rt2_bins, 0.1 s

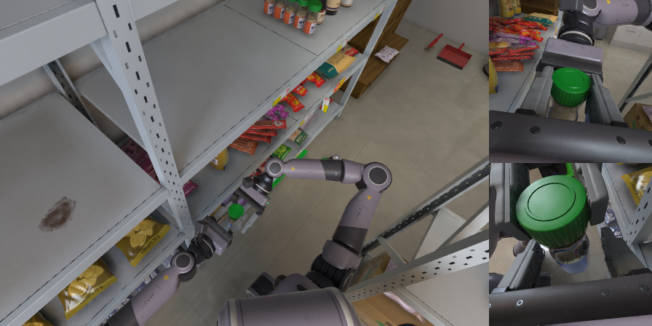R 357 -198 188, 1 84 -54, 100 -2 -1, 75. L 357 -199 255, 3 -99 -14, -100 -3 0, 44. Camera 162 53 1023, 32 -44 -84, -75 -65 6

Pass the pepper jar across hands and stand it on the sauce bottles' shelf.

0 128 128 128 128 128 128 52 128 128 128 128 128 128 161
